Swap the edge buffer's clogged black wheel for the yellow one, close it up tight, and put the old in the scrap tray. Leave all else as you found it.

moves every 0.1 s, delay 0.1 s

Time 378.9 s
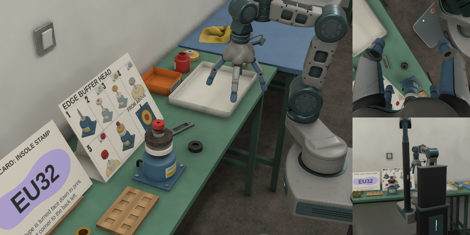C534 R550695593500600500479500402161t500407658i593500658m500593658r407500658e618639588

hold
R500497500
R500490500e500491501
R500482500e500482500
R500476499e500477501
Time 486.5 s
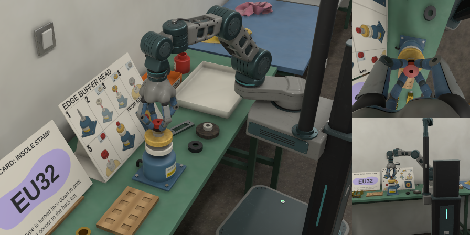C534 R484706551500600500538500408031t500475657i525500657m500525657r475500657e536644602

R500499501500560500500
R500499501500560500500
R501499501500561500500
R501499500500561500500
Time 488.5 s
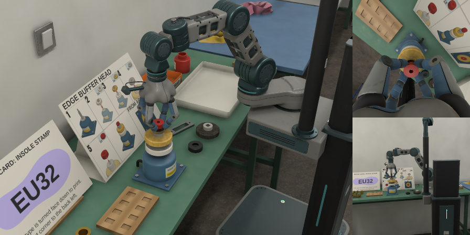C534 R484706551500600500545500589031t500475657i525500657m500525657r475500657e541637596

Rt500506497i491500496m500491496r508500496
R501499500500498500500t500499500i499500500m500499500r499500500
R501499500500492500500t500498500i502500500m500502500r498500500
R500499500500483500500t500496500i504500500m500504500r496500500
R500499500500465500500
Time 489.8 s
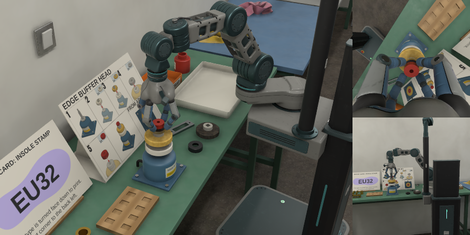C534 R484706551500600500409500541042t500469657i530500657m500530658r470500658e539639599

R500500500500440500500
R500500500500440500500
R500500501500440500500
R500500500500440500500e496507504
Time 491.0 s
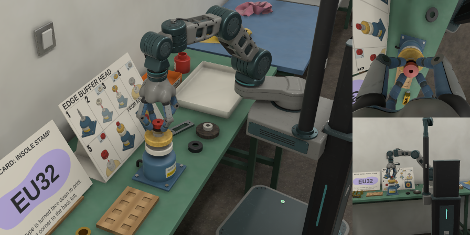C534 R484706551500600500572499430042t500469657i530500657m500530658r470500658e535645602

R500500501500440501500
R501500500500440500500
R500500500500444500500
R499500500500465500500
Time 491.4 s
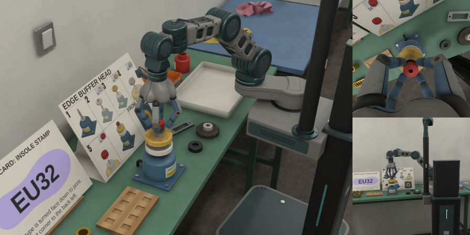C534 R484706551500600500599500511042t500469657i530500657m500530658r470500658e534648603

R500500501500487500500
hold
hold
Rt500504500i495500500m500495500r506500500
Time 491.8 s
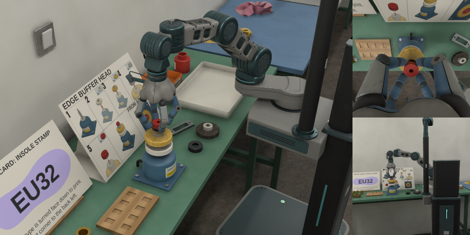C534 R484706551500600500595500532042t500469657i530500657m500530658r470500658e533649603

R500500500500503500500e504497499
R500500500500508500500t500505500i495500500m500495500r506500500e505496498
R501499500500517500500t500505500i495500500m500495500r501500500
R500500500500535500500t500501500i499500500m500498500r503500499
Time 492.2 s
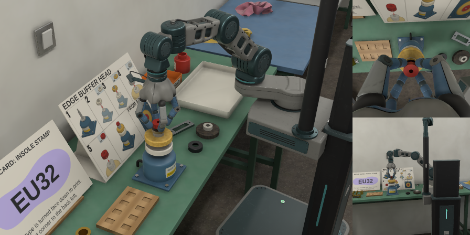C534 R484706551500600500597500524034t500473658i527500658m500526658r474500658e535647603

R500500500500551500500t500505498i492500497m500492497r510500496e503494498
R500500500500559500500t500509495i485500493m500485493r517500492
R500500500500560500500t500512494i481500490m500481490r521500490
R500499501500560500500i482500491m500482491
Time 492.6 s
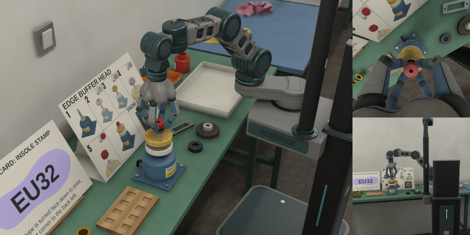C534 R484706551500600500588500452032t500474657i525500657m500525658r475500658e536645602

R500499501500560500500
R500499501500561500500
R500499501500561500500e502494497
R500499501500561500500
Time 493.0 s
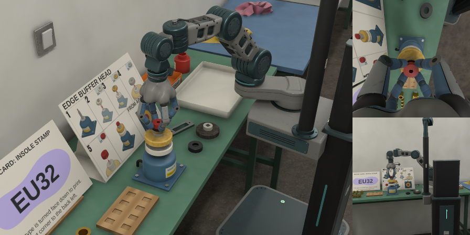C534 R484706551500600500528500404031t500475657i525500657m500524657r475500658e536644602

R501499501500560500500
R501499501500560499500
R501499501500560499500
R501499501500560500500
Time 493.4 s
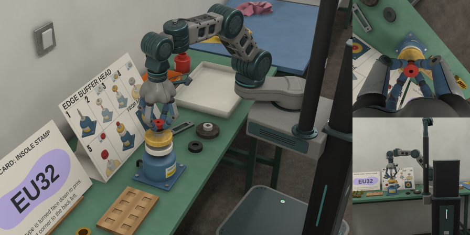C534 R484706551500600500434500425031t500475657i525500657m500524657r475500657e537642601

R501499501500560500500
R501499501500561500500
R501499501500561500500
R501499500500560500500
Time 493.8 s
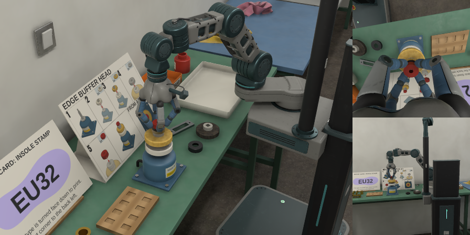C534 R484706551500600500400500505031t500475657i525500657m500524657r475500657e538640600

R501499500500560500500
R501499500499560500500
R501499500499560500500
R501499500500560500500
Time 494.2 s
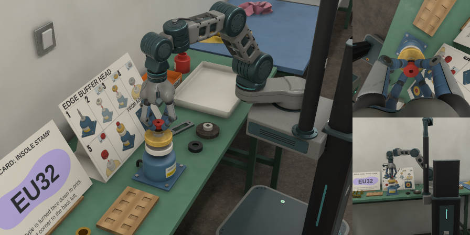C534 R484706551500600500441500581031t500475657i525500657m500524657r475500657e539639599

R501499500500561500500
R501499500500560500500
R500499500500556500500
R500499500500536500500
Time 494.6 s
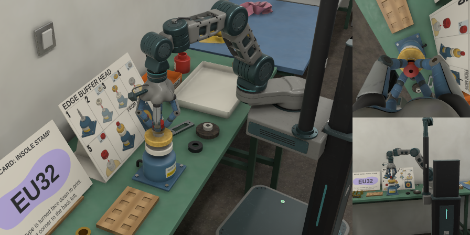C534 R484706551500600500525500597031t500475657i525500657m500524657r475500657e540638597

hold
Rt500508497i485500493m500485493r516500493
Rt500507497i488500494m500488494r514500494
hold
hold
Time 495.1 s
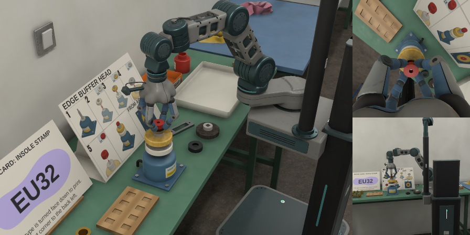C534 R484706551500600500544500590032t500474657i525500657m500525657r475500658e540638597

R500498500i487500495
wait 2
Rt500503499i494500498m500493498r507500498
R500498500500498500500t500499500i500500499m500499500r501500500
R500498500500492500500t500498500i502500500m500502500r498500500
R501499500500483500500t500496500i504500500m500503500r497500500
R501499500500466500500t500497500i503500500m500503499r497500499
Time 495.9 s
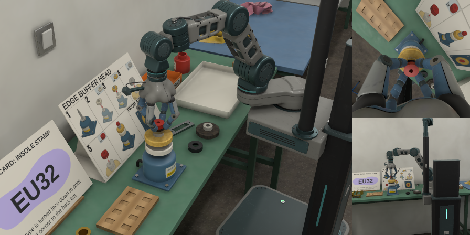C534 R484706551500600500537500593036t500473657i527500657m500527658r473500658e540638597

R500500500500449500500t500499500r497500500
R500500501500441500500t500499500i501500500m500502500r497500500
R500500501500440500500i501500500m500502500r498500500
R500500501500440500500i501500500
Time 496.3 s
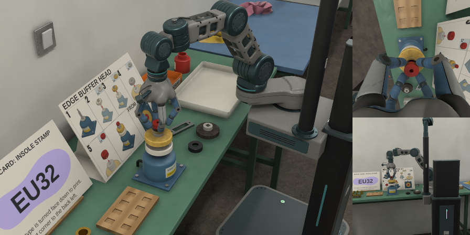C534 R484706551500600500454500589041t500470657i530500657m500530657r470500658e539639598

R500500500500439500500
R500500500500439500500
R500500500500440500500
R500500500500440500500
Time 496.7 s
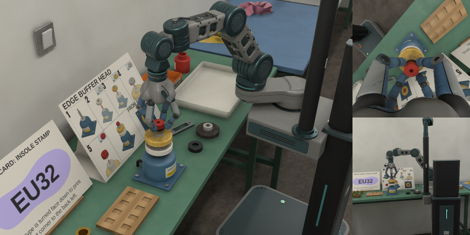C534 R484706551500600500402500520042t500470657i530500657m500531657r469500658e538640599

R500499500500440500500
R500499500500440500500
R500500500500440500500
R500500501500440500500
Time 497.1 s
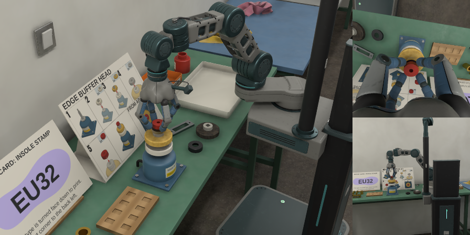C534 R484706551500600500423500436042t500470657i531500657m500531657r469500658e537641600

R501500501500440500500
R501500500500440500500
R500500500500440500500
R500500500501439500500
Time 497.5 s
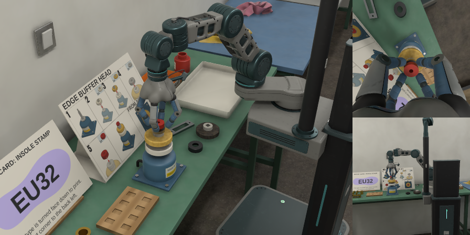C534 R484706551500600500501500400042t500470657i531500657m500531657r469500658e536642601

R500499500500439500500
R500500500500440500500
R499500500500440501500
R500500500500440500500e500505501
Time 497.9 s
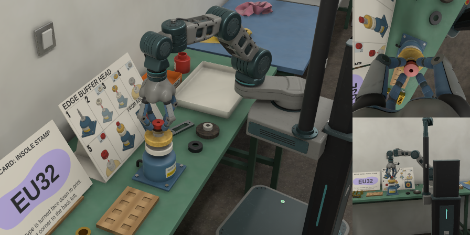C534 R484706551500600500579500439042t500470657i531500657m500531657r469500658e535645602

R501499500500440500500
R501500500500440500500e498507503
R500500501500444500500
R500500500500465500500
